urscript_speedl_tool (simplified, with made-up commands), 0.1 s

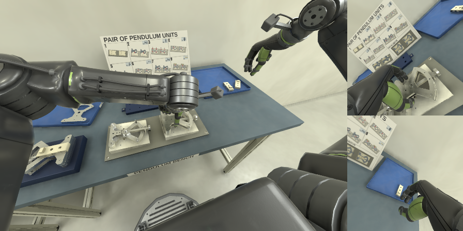R 315 224 456, 0 100 1, -8 -1 100, 15, tips 15 32 124, 24 62 125, 6 62 126, -10 40 66, -21 39 59. L -1 342 305, -4 100 1, 25 2 -97, 51, tips 15 -13 125, 24 -80 126, 6 -80 125, -10 -40 65, -21 -39 59. Base. Camera 407, 0 74 68, 100 0 0

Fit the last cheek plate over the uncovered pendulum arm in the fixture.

right: speedl(in_tool([0.000, 0.000, 0.000, 0.00, 0.00, 0.00]), a=5)
right: rq_move(215)
right: set_thumb([0.000, 0.000, 0.000])
right: set_index([0.000, 0.000, 0.000])
right: set_middle([0.000, 0.000, 0.000])
right: set_ring([0.000, 0.000, 0.000])
right: set_little([0.000, 0.000, 0.000])
left: speedl(in_tool([-0.038, -0.012, -0.103, -0.01, 0.00, -0.13]), a=5)
left: rq_move(110)
left: set_thumb([0.000, 0.000, 0.000])
left: set_index([0.000, 0.000, 0.000])
left: set_middle([0.000, 0.000, 0.000])
left: set_ring([0.000, 0.000, 0.000])
left: set_little([0.000, 0.000, 0.000])
set_base([0.000, 0.000, 0.00])
